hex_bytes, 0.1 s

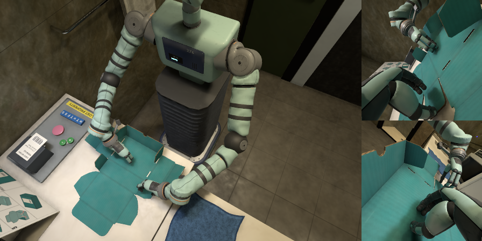R -269 923 333, 1 100 -1, 71 -1 -71, 22, tips 13 24 103, 18 58 105, 3 58 105. L -162 910 176, -36 93 -11, 87 29 -39, 36, tips 12 -12 105, 17 -60 105, 3 -61 105. Base. Camera 1757, -2 87 49, 100 2 0

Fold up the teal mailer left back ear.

800800800800800800A7A8008008008008008008008008007EE7D77C1800800800BDF8077EA7FD800800800800800800800800800
